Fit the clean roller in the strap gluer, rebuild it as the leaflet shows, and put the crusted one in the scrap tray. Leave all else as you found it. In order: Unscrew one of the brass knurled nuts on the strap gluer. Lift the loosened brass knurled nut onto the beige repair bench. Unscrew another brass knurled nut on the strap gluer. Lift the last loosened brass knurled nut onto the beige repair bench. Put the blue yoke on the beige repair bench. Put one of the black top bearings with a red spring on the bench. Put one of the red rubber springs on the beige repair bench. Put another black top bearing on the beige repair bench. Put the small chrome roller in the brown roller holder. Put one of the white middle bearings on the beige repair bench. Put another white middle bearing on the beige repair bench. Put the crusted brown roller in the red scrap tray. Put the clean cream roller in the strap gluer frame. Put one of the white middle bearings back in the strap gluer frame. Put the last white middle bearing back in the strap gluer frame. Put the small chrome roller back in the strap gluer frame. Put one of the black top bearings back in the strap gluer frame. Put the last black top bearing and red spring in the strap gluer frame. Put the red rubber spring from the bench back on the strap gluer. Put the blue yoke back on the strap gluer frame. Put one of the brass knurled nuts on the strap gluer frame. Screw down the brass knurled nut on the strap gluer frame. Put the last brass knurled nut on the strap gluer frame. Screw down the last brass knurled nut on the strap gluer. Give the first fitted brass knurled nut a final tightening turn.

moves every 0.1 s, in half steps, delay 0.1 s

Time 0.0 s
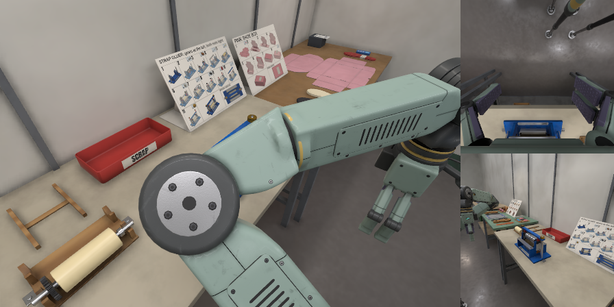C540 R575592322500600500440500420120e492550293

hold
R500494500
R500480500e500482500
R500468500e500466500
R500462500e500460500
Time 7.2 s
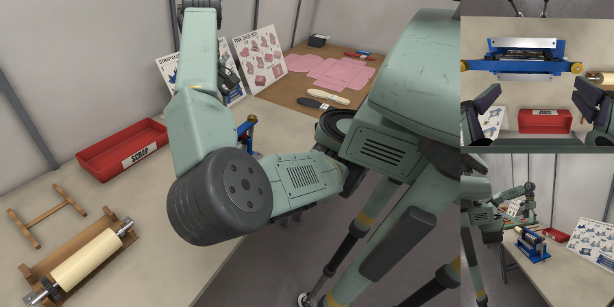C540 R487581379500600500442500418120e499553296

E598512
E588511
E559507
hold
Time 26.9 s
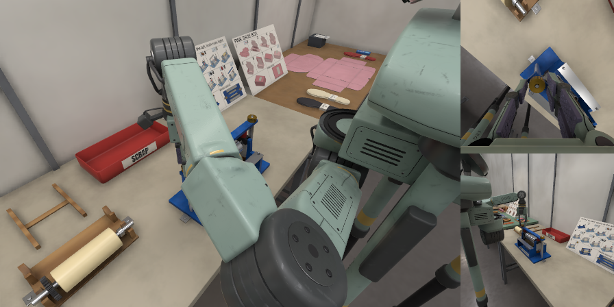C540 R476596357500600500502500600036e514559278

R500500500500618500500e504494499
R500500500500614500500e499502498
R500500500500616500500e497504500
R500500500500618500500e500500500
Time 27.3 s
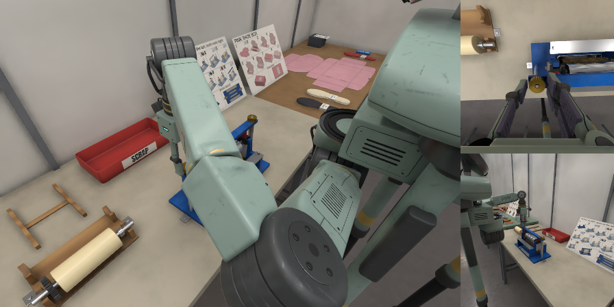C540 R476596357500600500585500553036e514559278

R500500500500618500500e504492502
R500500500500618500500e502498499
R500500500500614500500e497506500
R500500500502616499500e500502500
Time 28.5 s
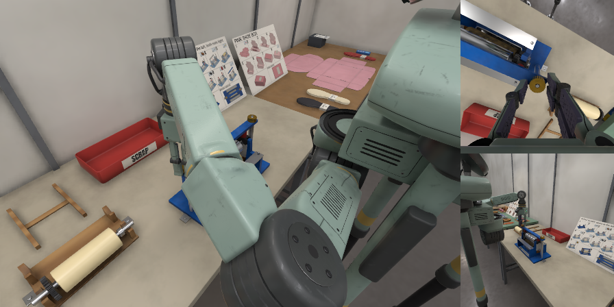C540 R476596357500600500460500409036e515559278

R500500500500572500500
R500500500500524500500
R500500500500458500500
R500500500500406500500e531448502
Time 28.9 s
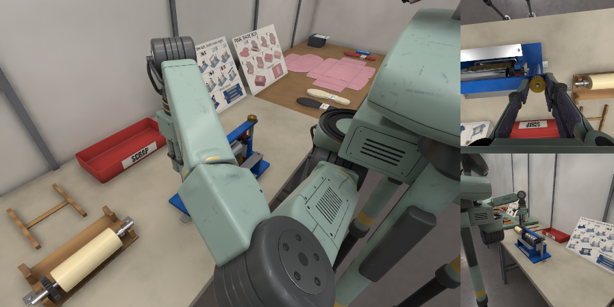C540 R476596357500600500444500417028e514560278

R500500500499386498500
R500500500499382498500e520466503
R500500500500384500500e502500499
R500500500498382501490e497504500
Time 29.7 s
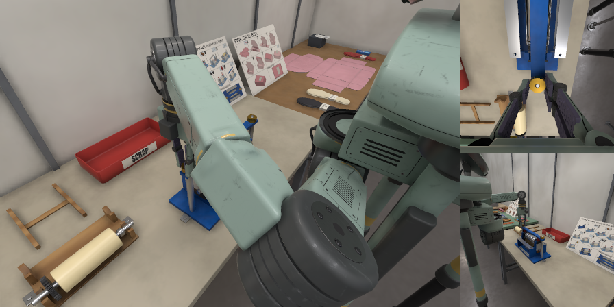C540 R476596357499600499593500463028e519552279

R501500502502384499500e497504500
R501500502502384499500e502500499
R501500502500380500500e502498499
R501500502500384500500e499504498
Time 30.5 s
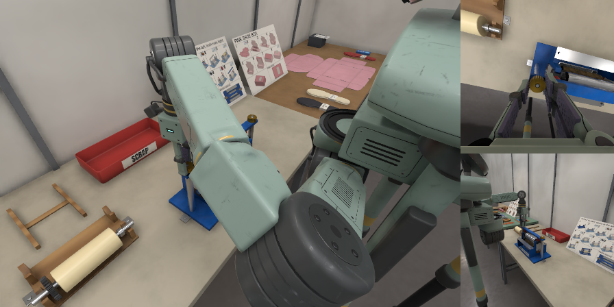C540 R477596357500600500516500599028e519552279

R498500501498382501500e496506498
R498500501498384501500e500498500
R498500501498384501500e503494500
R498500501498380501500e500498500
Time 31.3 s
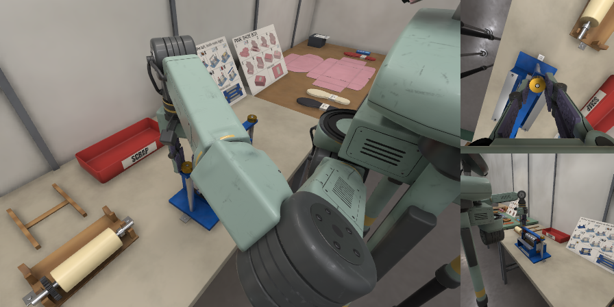C540 R477596357500600500401500510028e519552279

hold
hold
R500500500500506500514
R500500500500516500508
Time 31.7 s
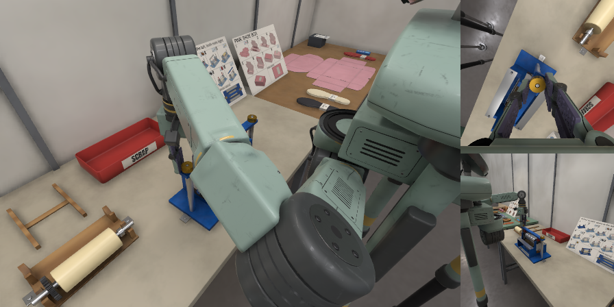C540 R477596357500600500400500510030e518553279

R500500500500554500500
R500500500500596500500e479532498
R499500498500614500500e484524499
R500500500500616500500e493510500
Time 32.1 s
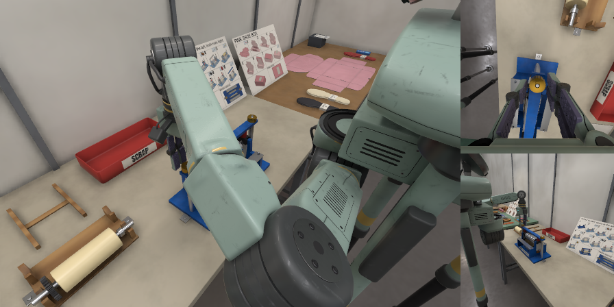C540 R477596357500600500431500573036e515559278

R500500500500616500500e501496502
R500500500500618500500e498500501
R500500500500614500500e500500500
R500502500500614500500e503496500
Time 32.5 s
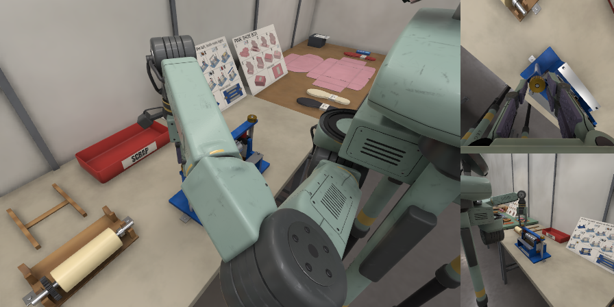C540 R477596357500600500503500600036e514559278

R500500500500614500500e504494499
R500500500500614500500e500502497
R500500500500618500500e496506501
R498500501500616500500e500502497
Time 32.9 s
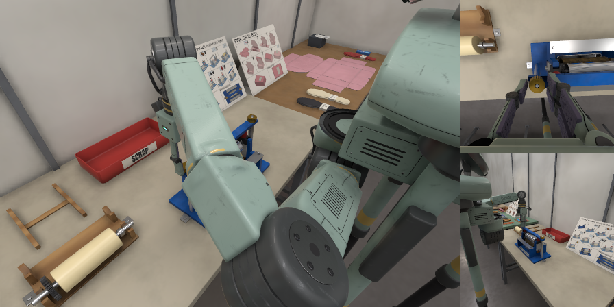C540 R477596357500600500585500553036e514559278

R498500501500618500500e506492498
R500500500500616500500e502498499
R500500500500614500500e497506500
R500500500500618500500e500500500
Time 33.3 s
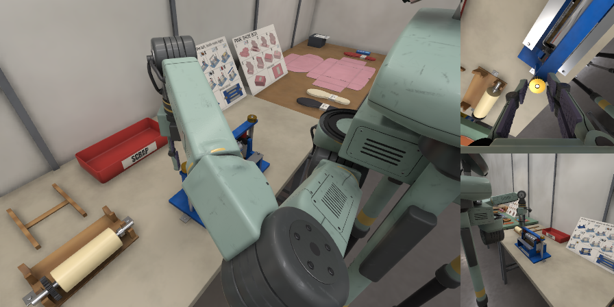C540 R476596357500600500597500478036e514559278

R500500500500614500500e500500500
R500500500499616498500e496504501
R500500500499618498500e498500501
R500500500500618500500e506494498
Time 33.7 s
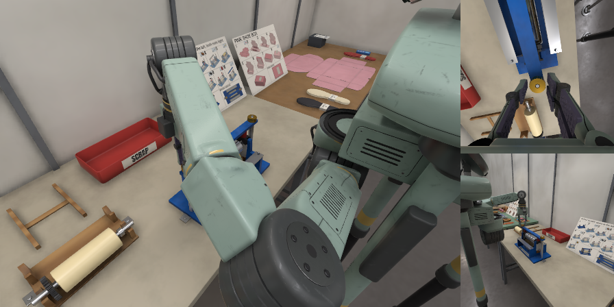C540 R476596357500600500544500410036e514559279

R502500499500614500500e504496499
R500500500500614500500e497506500
R500500500500618500500e498502501
R500500500500608500484e490514503
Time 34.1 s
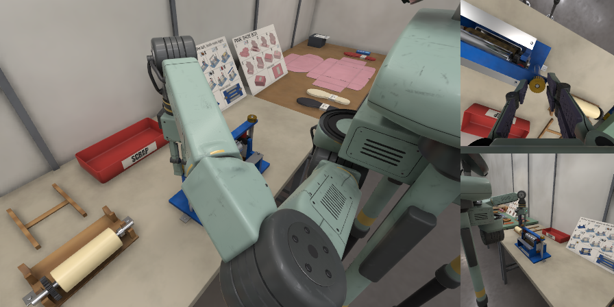C540 R476596357500600500460500408036e514559278

R501500502500572500500
R500500500500522500500
R500500500500460500500
R500500500500408500500e533446501
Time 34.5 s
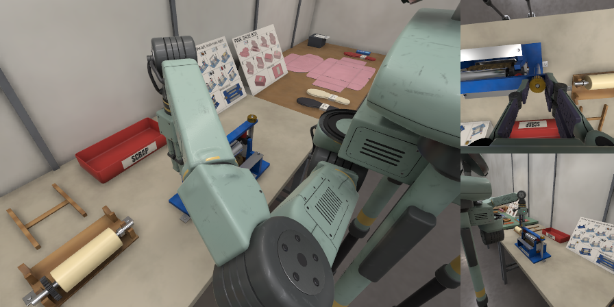C540 R477596357499600500452500412028e514560278

R500500500499386498500
R500500500499380498500e520466503
R500500500500382500500e502500499
R500500500500382500500e497504500
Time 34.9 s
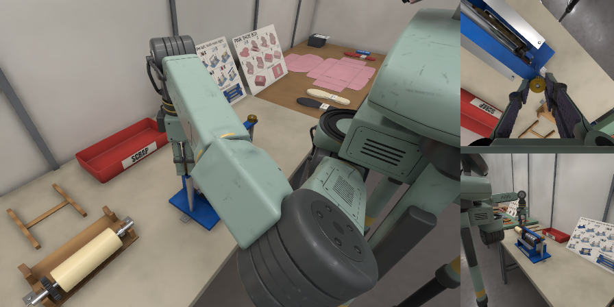C540 R476596357500600500529500404028e518552279

R500500500500384500500e497504500
R500500500500384500500e503496500
R500500500500384500500e501496502
R501500502500382500500e496506501
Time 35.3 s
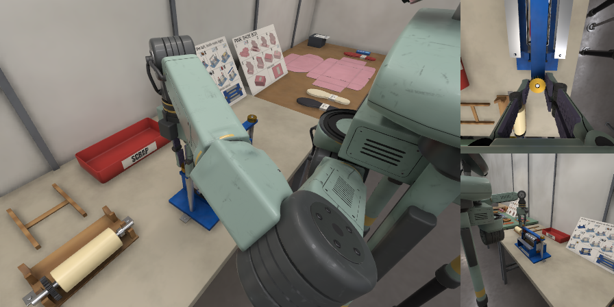C540 R476596357500600500592500462028e519552279

R501500502500382500500e497504500
R501500502500382500500e500500500
R501500502500382500500e501496502
R501500502500382500500e498500501
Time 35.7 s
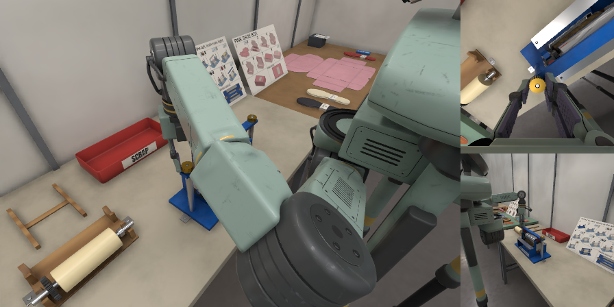C540 R476596357500600500587500549028e519552279

R501500502500382500500e496506501
R501500502500382500500e498500501
R500500503500382500500e504492502
R500500503500384500500e501496502
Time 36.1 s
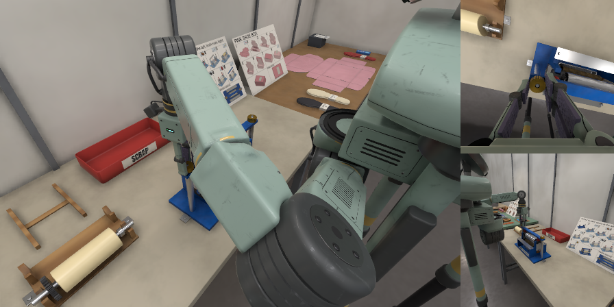C540 R477596357500600500516500599028e519552279

R498500501500384500500e496504501
R500500500500382500500e500500500
R500500500500382500500e501498502
R500498500500382500500e498500501
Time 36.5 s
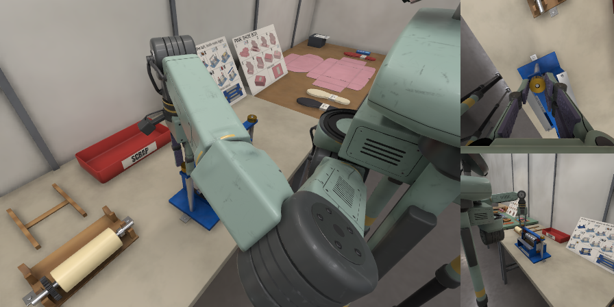C540 R477596357500600500434500575028e519552279

R500498500500380500500e497502502
R500500500500388500500e498500501
R500498500500432500500e498500501
R500494500
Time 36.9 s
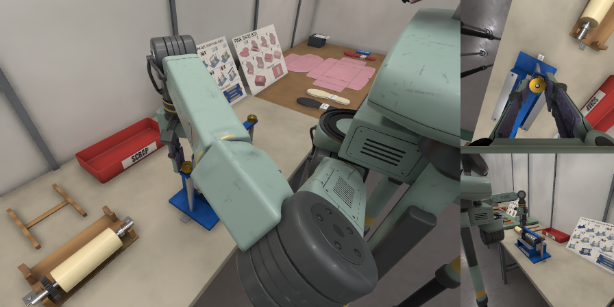C540 R477595357500600500401500510028e519552279

R500496500500496500500
R500498500
hold
hold
R500476500500506500500
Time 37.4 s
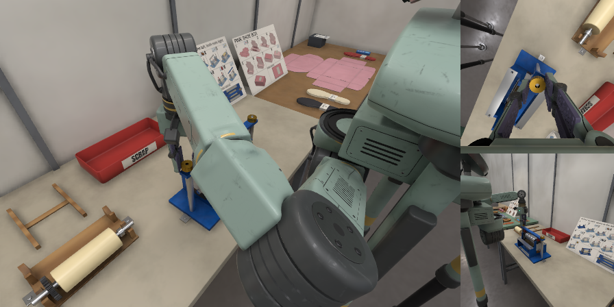C540 R477595357500600500400500508028e519552279

R501452494500516500500
R505438476500546500500
R508436457499578498500e506516488
R511454443499594498500e529508479
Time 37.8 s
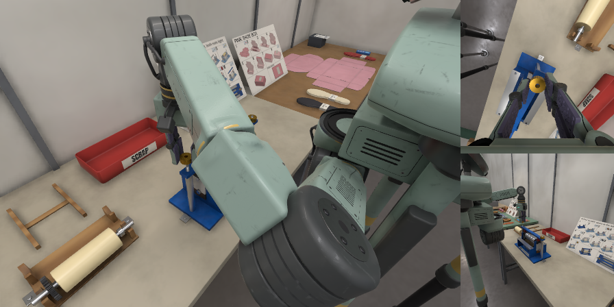C540 R477584353500600500406499533028e520553278

R513480436500598500500e552500472
R515504432500600500500e567502466
R513526433500600500500e571504468
R511546437500600500500e569512469
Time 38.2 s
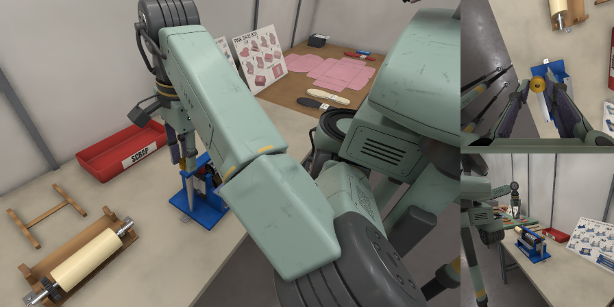C540 R480581339500600501453499588028e533554271

R511560443498600501500e562522473
R509572451498600501500e554528476
R508582457500598500500e538548475
R507584465500590500500e510586473
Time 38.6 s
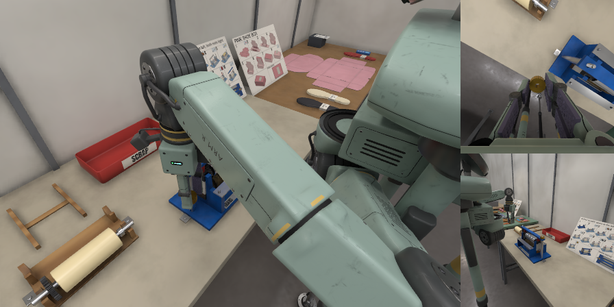C540 R482596327500600500526500596028e544561265

R504586475500584500500e494612475
R503590483500584500500
R503596490500586500500
R501594494498582501500
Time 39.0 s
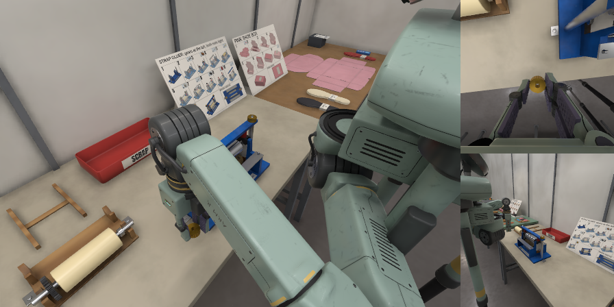C540 R483616322500600501580499560028e544585261

R500592500498580501500e496602505
R500578503500566500500e497596510
R499562506500542500500e500570507
R500542503498518501500e500550507
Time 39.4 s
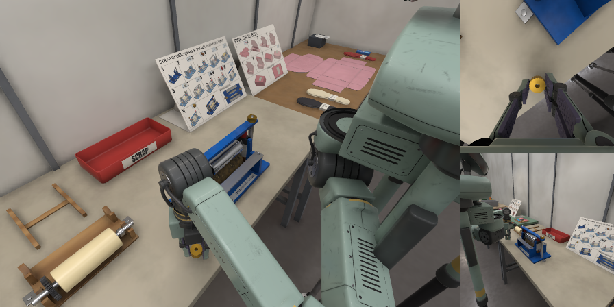C540 R483635322500600500599500511028e544604262

R500520500e499528506
hold
hold
R500500500
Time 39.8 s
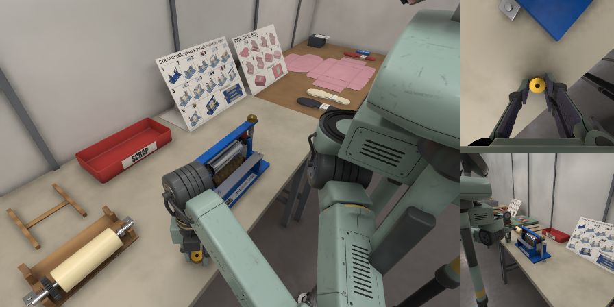C540 R483639322500600500600500507028e544607263

hold
hold
R500500500500500500518
hold
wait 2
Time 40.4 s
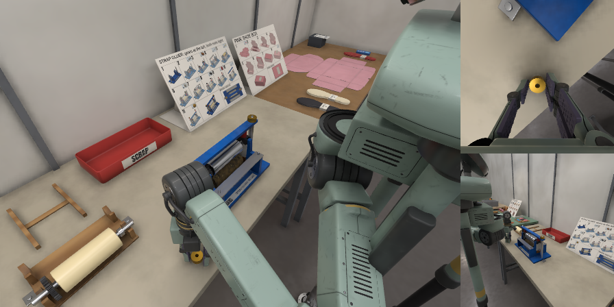C540 R483639322500600500600500507040e544607263

hold
hold
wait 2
R501476502500504500494e498466494
R504450505500514500500e497428490
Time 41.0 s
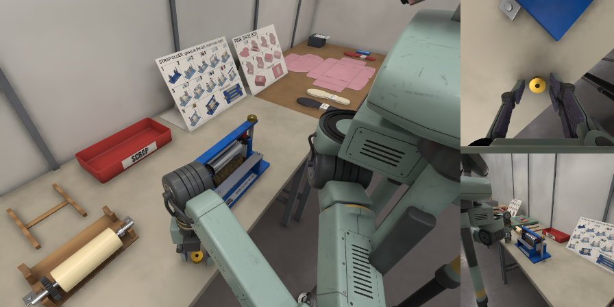C540 R483638322500600500600500506046e544604262

R510426520500544500500e496384488
R521414539502574499500e499354498
R530410562502592499500e495348511
R536416577502600499500e485366523
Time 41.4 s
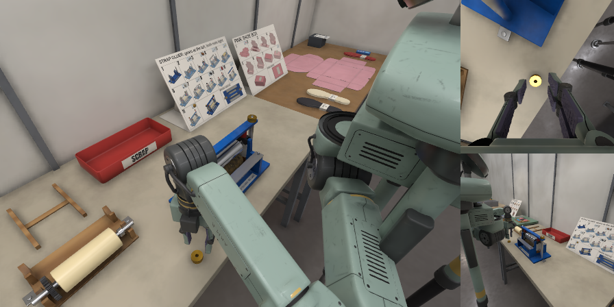C540 R487621328500600499594500467040e543575262

R539426588502600499500e457418529
R538430593502600499500e426464531
R538436596502598499500e405482539
R536440597502594499500e397480552
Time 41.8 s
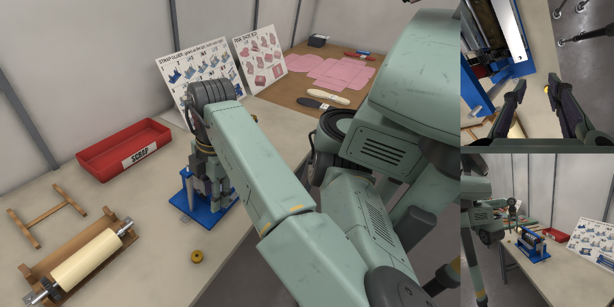C540 R495605348499600499546500411040e529562269

R536442600500592497500e391476564
R537446602500590497500e390474580
R538452603502588499500e395474594
R539454608502590499500e397474610
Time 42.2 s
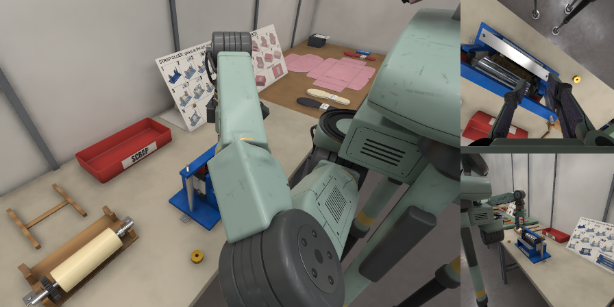C540 R504591373499600499471499404040e506556287

R540460609502588499500e406476623
R540468609502586499500e419480630
R540476609502586499500e431486639
R540486609502586499500e441496639
